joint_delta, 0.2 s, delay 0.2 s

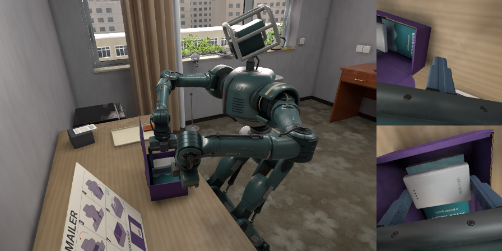R joints 101 0 -110 72 106 -74 -10, 491 50 863, 3 1 -100, -98 21 -2, 95. L joints 94 58 -87 78 115 -92 9, 501 312 949, -8 -41 -91, 21 88 -42, 0. Torso joints 318. Base. Camera 719 863 1437, -35 -83 -43, -91 41 -4

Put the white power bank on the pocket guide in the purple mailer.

R476493473494488534502487 L501500500500500499500500 B500500500
